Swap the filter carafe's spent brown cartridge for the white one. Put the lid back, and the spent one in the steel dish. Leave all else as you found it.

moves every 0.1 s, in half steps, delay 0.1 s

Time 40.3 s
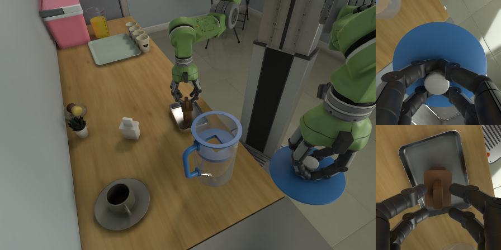C546 R494633423500600499599500511027t519479646i518522646m482521646r482478646e535582489 L556593313500600500598500479000t519503646i518494646m482495647r482505646e590546381

R435438473502438500500 Lt500478487m500533478r500468479
R405462459502430500500
R389484452500432500500
R385496451498434500500 Lt500479487m500532479r500469480
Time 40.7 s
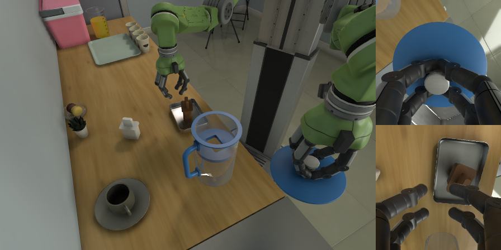C546 R480622417501600501586499551027t519479646i518522646m482521646r482478646e527574479 L556593313499600500598501479000t519503646i518494646m482495647r482505646e590546381

R383498452498436500500
R385498453498436502500 Lr500468479
R385496453497436503500 Lt499478487m500533478
R396500457497440503500
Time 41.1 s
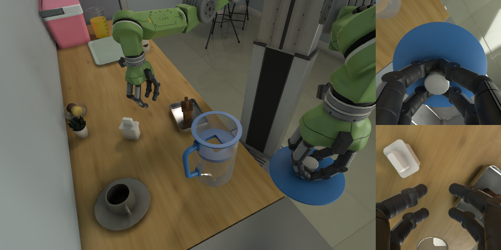C546 R456622406502600501555498584027t519479646i518522646m482521646r482478646e510566464 L556593313500600500598500479000t519503646i518494646m482495647r482505646e590546381

R410504462497446503500 Lm500532479
R442512476497458503500 Lt500479487r500469480
R471518488497472503500
R493518497497486503500 Lr500469479
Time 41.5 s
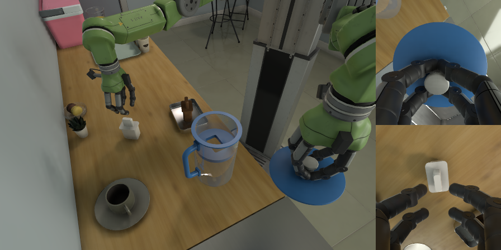C546 R440624399502600501523499597027t519479646i518522646m482521646r482478646e495555454 L556593313500600500598500479000t518503646i518494646m482495647r482505646e590546381

Lt500478487m500533478r500468479
R503500503498500502500
hold
Lt500479487m500532479r500469480
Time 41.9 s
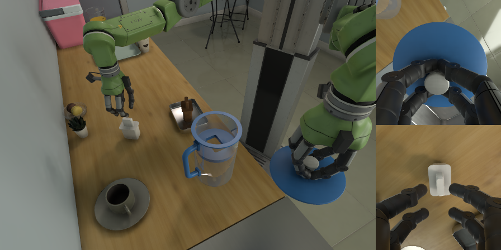C546 R439626399501600500519500598027t519479646i518522646m482521646r482478646e495556453 L556593313499600500598501479000t519503646i518494646m482495647r482505646e590546381

hold
Lr500468479
R500498502 Lt500478487m500533478
R502498502
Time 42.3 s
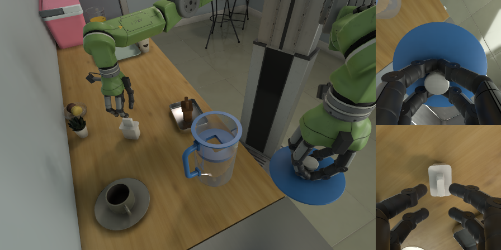C546 R439626399500600500519500598027t519479646i518522646m482521646r482478646e495556453 L556593313500600500598500479000t519503646i518494646m482495647r482505646e590546381

Lm500532479
Lt500479487r500469480
hold
R501502504 Lr500469479
R501514506500498500500 Lt500478487m500533478r500468479
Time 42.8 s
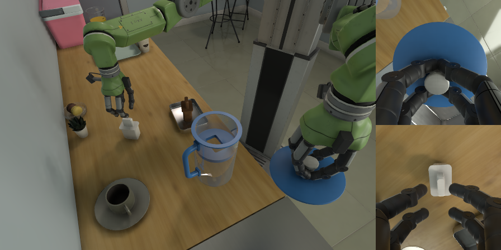C546 R439626399500600500519500598027t519479646i518522646m482521646r482478646e495556453 L556593313500600500598500479000t519503646i518494646m482495647r482505646e590546381

R502528508500496500500
R502544510500494500500
R502550510 Lt500479487m500532479r500469480
R502542508
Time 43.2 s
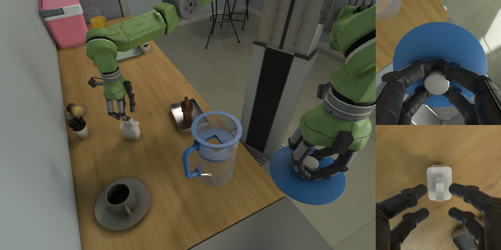C546 R439632400501600500517500599027t519479646i518522646m482521646r482478646e494558453 L556593313500600500598500479000t519503646i518494646m482495647r482505646e590546381

R501526504498500502500t500503500i500497500m500497500r500504500 Lr500468479
R500514502t500504500i500496500m500496500r500505500 Lt500478487m500533478
Rt500504500i500496500m500496500
R503500503t500504500i500495500m500495500r500505500 Lm500532479
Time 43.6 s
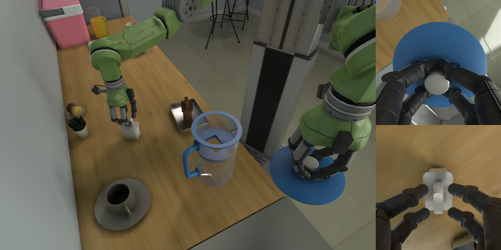C546 R439638400500600500516500599023t519481646i518520646m482520646r482481646e494560453 L556593313500600500598500479000t519503646i518494646m482495647r482505646e590546381

R503498503t500504500i500496500m500496500r500505500 Lt499479487r500469480
Rt500504500i500496500m500496500r500505500
Rt500504500i500495500m500495500r500505500 Lr500469479
Rt500504500r500505500 Lt500478487m500533478r500468479
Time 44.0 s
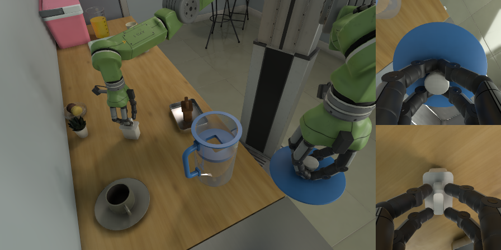C546 R439639400500600500516500599012t519487647i518514647m482514647r482487647e494561453 L556593313500600500598500479000t518503646i518494646m482495647r482505646e590546381

Rt500501500i500497499m500497499r500504499
Rt500509496i500486494m500486494r500515493
Rt500516491i500476487m500476487r500525486 Lt500479487m500532479r500469480
Rt500520490i500472485m500472485r500528484
Rt500518491m500472485 Lr500468479
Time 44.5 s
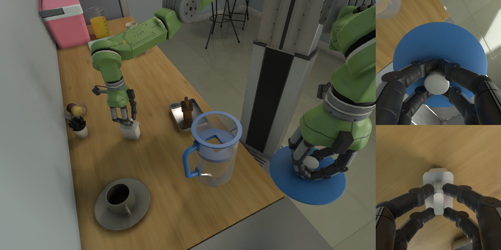C546 R439639400500600500516500599009t519488646i518513646m482513646r482489646e494561453 L556593313500600500598500479000t519503646i518494646m482495647r482505646e590546381

Lt500478487m500533478
hold
R503494503 Lm500532479
Lt500479487r500469480
R503496503
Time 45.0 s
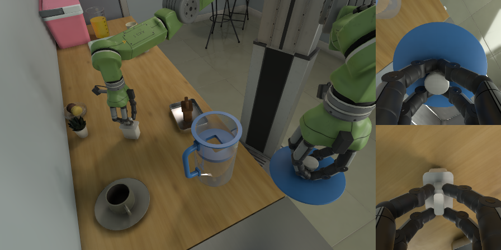C546 R439638400500600500516500599008t519489646i518512646m482513646r482489646e494561453 L556593313500600500598500479000t519503646i518494646m482495647r482505646e590546381

Lr500469479
Lt500478487m500533478r500468479
R503496503
R503486503
R503474503 Lt500479487m500532479r500469480
R502446502500506498500
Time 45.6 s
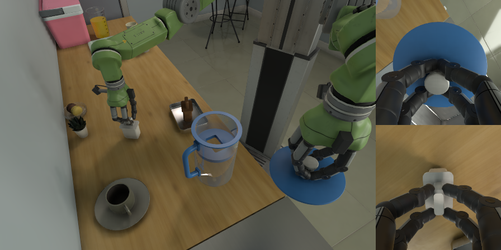C546 R439638400500600500516500599008t519489646i518512646m482513646r482489646e495561454 L556593313500600500598500479000t519503646i518494646m482495647r482505646e590546381

R503420503500514498500 Lr500468479
R508392498500524500500 Lt500478487m500533478
R518378496502530500500
R533372485502532500500 Lm500532479
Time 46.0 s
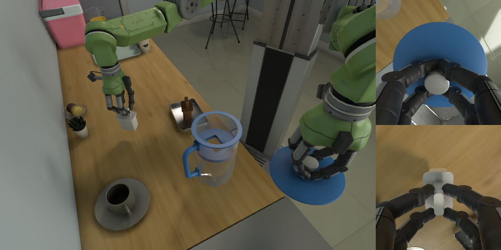C546 R440620400500600499528501596008t519489646i518512646m482513646r482489646e497555455 L556593313500600500598500479000t519503646i518494646m482495647r482505646e590546381

R552378474502534500500 Lt499479487r500469480
R572392462502534498500
R588410454502534498500 Lr500469479
R599426448502532498500 Lt500478487m500533478r500468479
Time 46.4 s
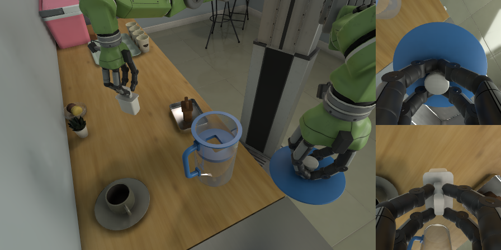C546 R449599395500600499547501588008t519489646i518512646m482513646r482489646e501548453 L556593313500600500598500479000t518503646i518494646m482495647r482505646e590546381

R606434442500530498500
R610442439500530498500
R612450441502530500500 Lt500479487m500532479r500469480
R614464440502530500500e545476462
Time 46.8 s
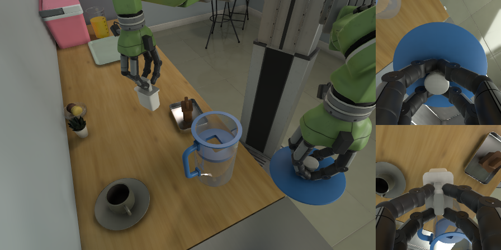C546 R470585383500600499565501576008t519489646i518512646m482513646r482489646e510543447 L556593313500600500598500479000t519503646i518494646m482495647r482505646e590546381

R615478438500530498500e546484459 Lr500468479
R615490438500530498500 Lt500478487m500533478
R615494438500528498500
R608496444500526500500e544492458 Lm500532479
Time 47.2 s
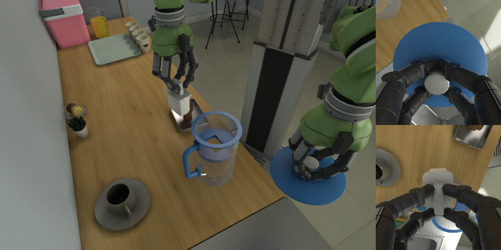C546 R494581370500600500580500560008t519489646i518512646m482513646r482489646e520540439 L556593313500600500598500479000t519503646i518494646m482495647r482505646e590547381

R596498450498524500500e541490464 Lt500479487r500469480
R572498464498518498500e530496471 Le497498497
R547498480498512498500 Lr500469479
R523496491 Lt500478487m500533478r500468479
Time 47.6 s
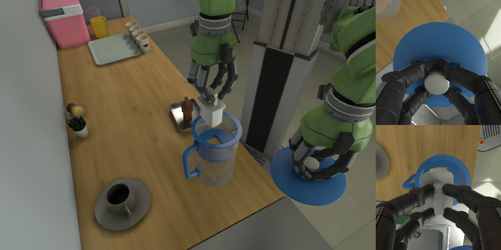C546 R514581358500600501589500546008t519489646i518512646m482513646r482489646e529539432 L556593313499600500598501479000t519503646i518494646m482495647r482505646e590546381

hold
hold
R499498506 Lt500479487m500532479r500469480
hold
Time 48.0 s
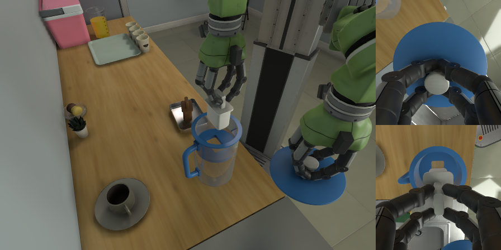C546 R516580357500600500590500544008t519489646i518512646m482513646r482489646e530539430 L556593313500600500598500479000t519503646i518494646m482495647r482505646e590546381

R501504504 Lr500468479
R501516504 Lt500478487m500533478
R499534504
R497552505500502500500 Lm500532479
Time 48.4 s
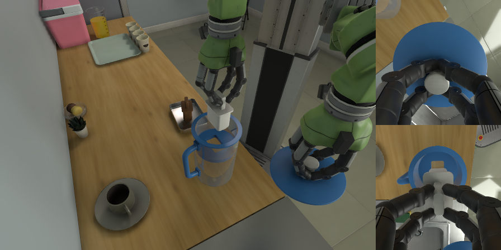C546 R517582357500600500590500544008t519489646i518512646m482513646r482489646e530540431 L556593313499600500598501479000t519503646i518494646m482495647r482505646e590546381

R497568507 Lt499479487r500469480
R497574507
R499568506 Lr500469479
R499558504 Lt500478487m500533478r500468479
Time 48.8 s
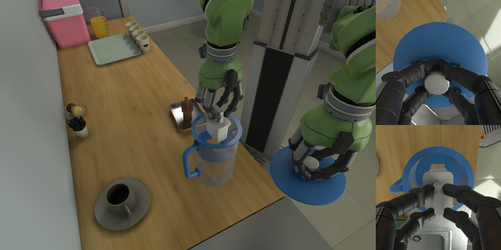C546 R516595357500600500590500543008t519489646i518512646m482513646r482489646e530549431 L556593313500600500598501479000t518503646i518494646m482495647r482505646e590546381

R501552504
R501552506
R501550506 Lt500479487m500532479r500469480
R499546504
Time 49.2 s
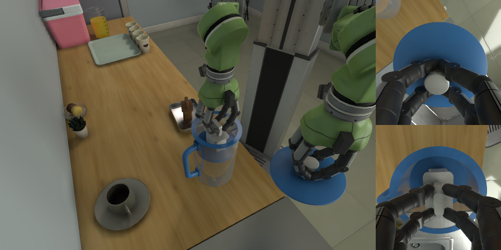C546 R516609357500600501590500543008t519489646i518512646m482513646r482489646e530558433 L556593313499600500598501479000t519503646i518494646m482495647r482505646e590546381

R499536504 Lr500468479
R501526504 Lt500478487m500533478
R501518504
R501512504 Lm500532479
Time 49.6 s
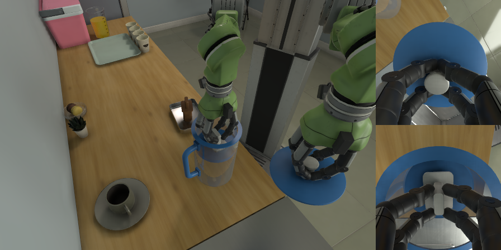C546 R516616357500600500590500543008t519489646i518512646m482513646r482489646e530560433 L556593313500600500598501479000t519503646i518494646m482495647r482505646e590546381

R499506504 Lt500479487r500469480
hold
Lr500469479
Lt500478487m500533478r500468479
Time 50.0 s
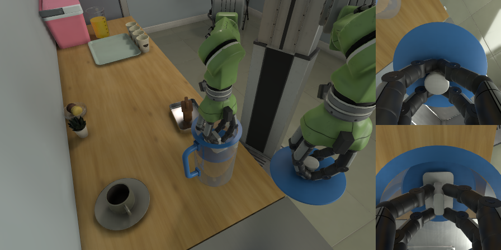C546 R516617357500600500590500543008t519489646i518512646m482513646r482489646e530561433 L556593313499600500598501479000t519503646i518494646m482495647r482505646e590546381

Rt500516492i500476488m500475487r500524488
Rt500507497i500489495m500488495r500511495
Rt500499500i500500501m500500501r500500501 Lt500479487m500532479r500469480
Rt500499500i500501500m500501500r500499500
Rt500498500i500501500m500502500r500499500 Lr500469479
R501502504i500502499m500502499r500498499 Lt500478487m500533478r500468479
Rt500497500i500503500m500503500r500497500
Ri500503500m500502500r500497500
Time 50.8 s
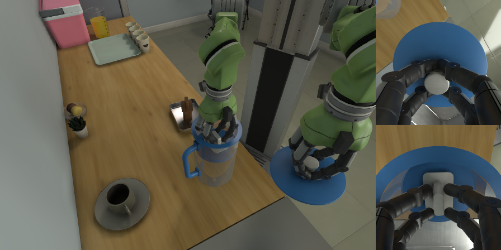C546 R516618357500600500590500543013t519486646i518515646m482515646r482486646e530561433 L556593313499600500598501479000t519503646i518494646m482495647r482505646e590546381

Ri500502500r500497500 Lt499479487m500532479r500469480
Rt500499500i500501500m500501500
Rt500499500i500501500r500498500 Lr500468479
R499488504t500498500m500501500 Lt500478487m500533478
R499476504
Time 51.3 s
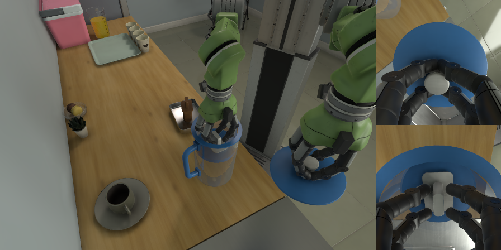C546 R516618357500600500590500543018t519483646i518517646m482517646r482483646e530561433 L556593313499600500598501479000t518503646i518494646m482495647r482505646e590546381

R499452504500504500500 Lm500532479
R499428504500508500500 Lt500479487r500469480
R485410514500514500500 L496498511500502500500
R464406530500520500500t500498500i500502500m500502500r500498500 L493498522500506500500r500468479
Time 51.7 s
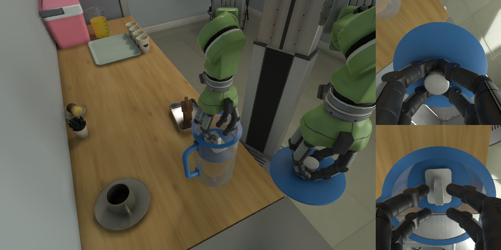C546 R516609357500600500591500541021t519481646i518518646m482518646r482482646e530558433 L556593313500600500598501479000t519503646i518494646m482495647r482505646e590546381

R433430549500524500500t500493500i500508500m500508500r500492500 L481498545500516500500t500478487m500533478
R408464565502522500500t500487500i500513500m500513500r500487500 L469496566500526498500
R393488574502522500500t500484500i500517500m500517500r500483500 L458498589500534498500m500532479e493522553
R390494577502522500500t500482500i500519500m500519500r500481500 L451500605500540500500t500479487r500469480e494526559
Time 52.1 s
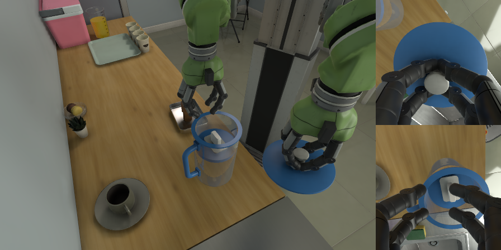C546 R504595365500600499596500527033t519475646i518524646m482524646r482476646e524554438 L553593320500600500595500469000t519503646i518494646m482495647r482505646e589548387

R390496577502520500500 L453502604500540500500
R393494574502520500500 L460500591502536500500r500469479
R404494568500518502500 L472502568502526500500t500478487m500533478r500468479
R416494557500516502500 L481500543502518500500
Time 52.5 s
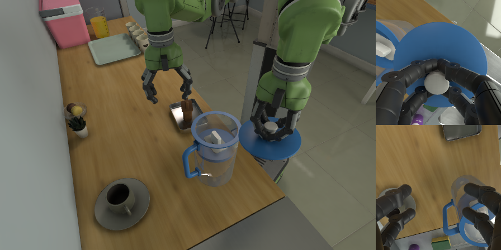C546 R481594380501600499599499512068t519458646i518542646m482542646r482458647e515554446 L543593340500600499583500445000t519503646i518494646m482495647r482505646e589552399

R438498544502512502500 L491500523
R459496527502508500500 Lt500479487m500532479r500469480
R481496514500504500500
R495498507 Lr500468479
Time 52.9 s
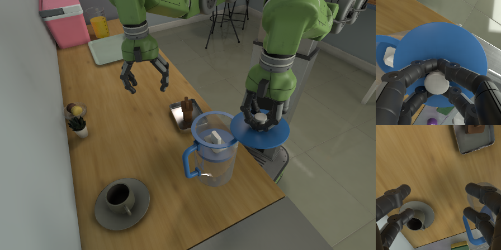C546 R467594389500600500600500503070t519457646i518543646m482543646r482457646e509554450 L540593346500600500579500438000t519503646i518494646m482495647r482505646e589553402

Lt499478487m500533478
hold
Lm500532479
L493500506t500479487r500469480
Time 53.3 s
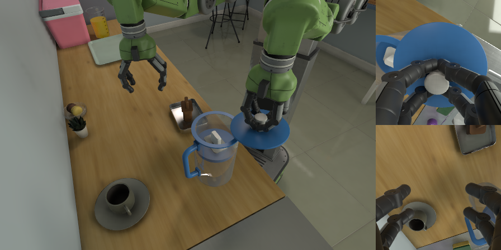C546 R466593389500600500600500503070t519457646i518543646m482543646r482457646e508554451 L540593346500600500579500438000t518503646i518494646m482495647r482505646e589552402

L482500512502502502500
L460502523503502503500r500469479
L439504532505500505500t500478487m500533478r500468479
L423508539506500507500
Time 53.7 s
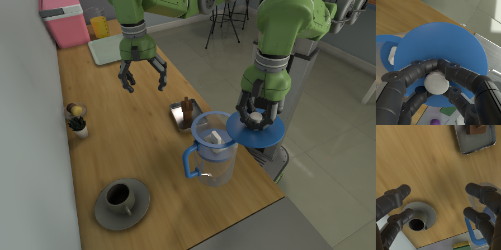C546 R466593389500600500600500503070t519457646i518543646m482543646r482457646e508554451 L536594348499600501578502438000t519503646i518494646m482495647r482505646e587552402

L415510543508500508500
L430516538506500509500t500479487m500532479r500469480
L455524526
L479530515501500504500r500468479
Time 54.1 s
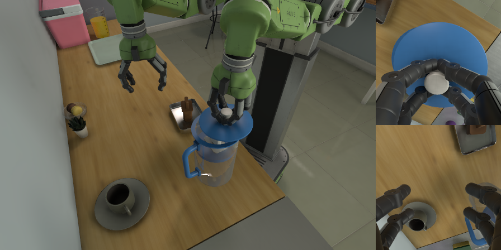C546 R466594389500600500600500503070t519457646i518543646m482543646r482457646e509554451 L520596355495600506578508438000t519503646i518494646m482495647r482505646e580551402

L493528508t500478487m500533478
L502524502
L502520502m500532479
L502512502t500479487r500469480
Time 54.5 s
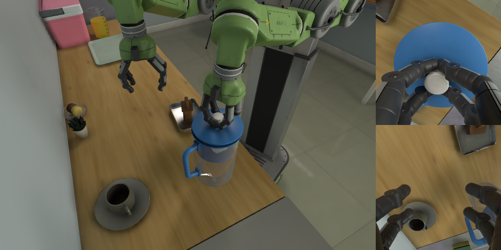C546 R466593389500600500600500503070t519457646i518543646m482543646r482457646e509554451 L517603357493600507578509438000t519503646i518494646m482495647r482505646e579555402

Li500531481
Li500531480r500469479
Lt500478487r500468479
Lm500533478
Lm500532479
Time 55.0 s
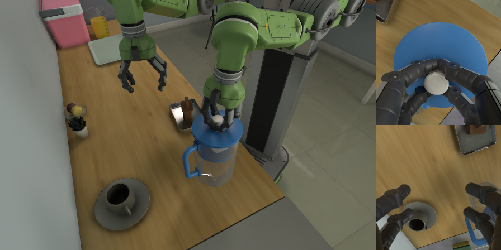C546 R466593389500600500600500503070t519457646i518543646m482543646r482457646e508554451 L517604357493600507578510438000t519503646i518494646m482495647r482505646e579556402

L502500502t500479487i500531481r500469480
L504500501
Li500531480
Lr500468479
hold
Lm500533478
L502500502t500480487i500530481m500531479r500470480
Lt500490493i500518489m500519488r500482488
Lt500506499i500499498m500498497r500502498
Lt500515501i500488500m500486500r500514500
Lt500514501i500487501m500486501r500514501
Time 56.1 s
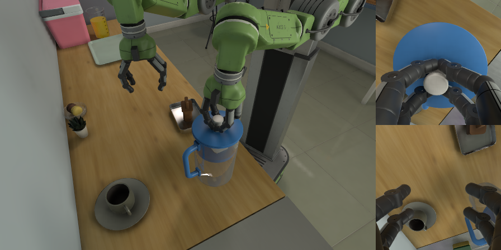C546 R466593389500600500600500503070t519457646i518543646m482543646r482457646e508554451 L517604357493600507578510438000t519505645i518494645m482495646r482506646e579556402

Lt500512502i500488502m500488502
Lt499508501i500494501
Lt499506501m500498500
L502498502t499508501i500497500m500496500r500505501
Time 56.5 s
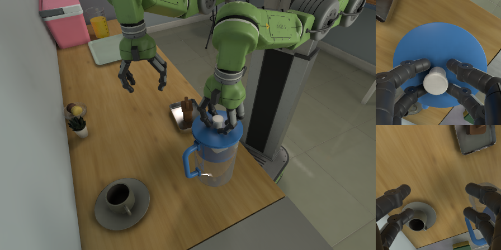C546 R466593389500600500600500503070t519457646i518543646m482543646r482457646e508554451 L517604357493600506578510438021t519518646i518481647m482481647r482518646e579556402

L502488502497500497500t500514500i500491500m500491500r500512500
L502470500492498493500t500520500i500486500m500486500r500517500
L502444500490496490500t501517499i500483500m500483500r500518500
L508428490492490490500t500513500i500482500m500482500r500517500
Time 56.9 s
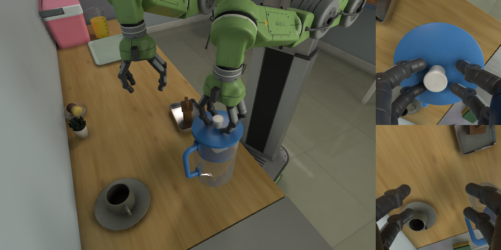C546 R466594389500600500600500503070t519457646i518543646m482543646r482457646e508554451 L517602356495600504579506438043t518532647i518474647m482474647r482528647e579554403

L525426464496484493500t500510500i500483500m500483500r500515500
L545436433500478498500e502458463
L558456412500478500500t500503500e508474451
L562476407500480500500
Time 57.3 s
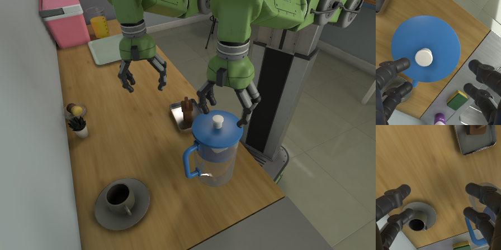C546 R466593390500600499600500503070t519457646i518543646m482543646r482457646e509554451 L522588349500600500585500447077t518547647i518454647m482454647r482546647e578545399

L555484416500484500500
L545486433498486500500
L531490456498490500500
L520494477
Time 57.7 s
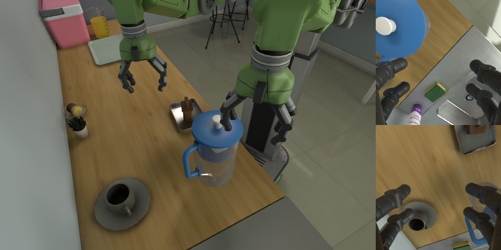C546 R467594389500600500600500503070t519457646i518543646m482543646r482457646e509554451 L533584331500600501591501458080t518548646i518452647m482452647r482548647e580541390

L508494492498498500500
hold
hold
hold
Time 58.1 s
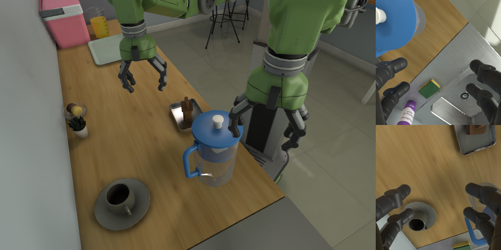C546 R466593389500600500600500503070t519457646i518543646m482543646r482457646e509554451 L535583328499600500592501460080t518548646i518452647m482452647r482548647e581541388

hold
hold
L499498504
hold
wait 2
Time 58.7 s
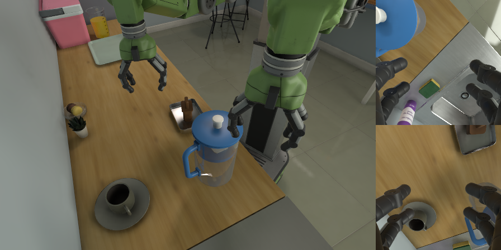C546 R466593389500600500600500503070t519457646i518543646m482543646r482457646e509554451 L535583328500600500592501460080t518548646i518452647m482452647r482548647e581541388

hold
hold
hold
hold
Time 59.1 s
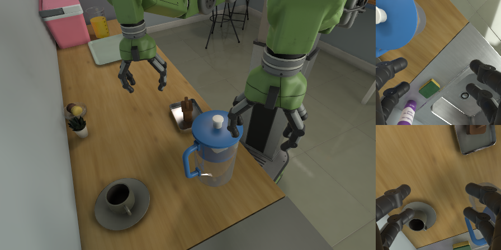C546 R466594389500600500600500503070t519457646i518543646m482543646r482457646e509554451 L535583328500600500592501460080t518548646i518452647m482452647r482548647e581541388

hold
hold
hold
hold
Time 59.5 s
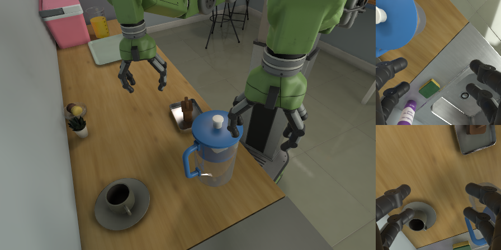C546 R466593389500600500600500503070t519457646i518543646m482543646r482457646e509554451 L535583328500600500592501460080t518548646i518452647m482452647r482548647e581541388

done
